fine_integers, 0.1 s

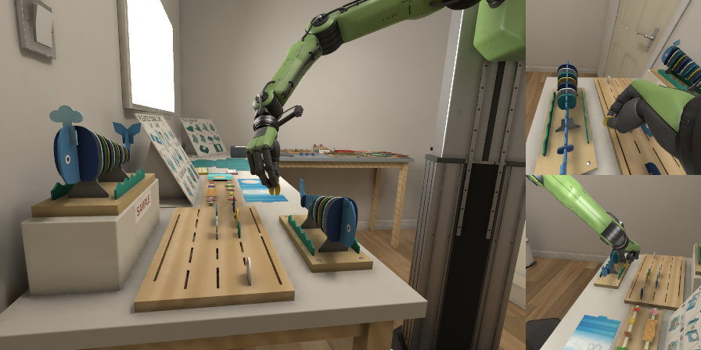R 268 -575 117, 12 30 -95, 97 -22 5, 0, tips 16 42 124, 21 56 125, 4 55 125, -10 40 66. Base. Camera 904 -457 250, -96 -22 -18, -23 97 3
26769,-57536,11714,-23013,-18519,-4204,0,1573,4211,12371,2085,5610,12499,449,5497,12523,-979,4031,6617,0,0,0

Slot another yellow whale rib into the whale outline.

25868,-54275,13098,-19909,-21523,-4256,0,1649,5299,11978,2114,5038,12266,419,5119,12256,-977,4030,6626,-3,-1,1
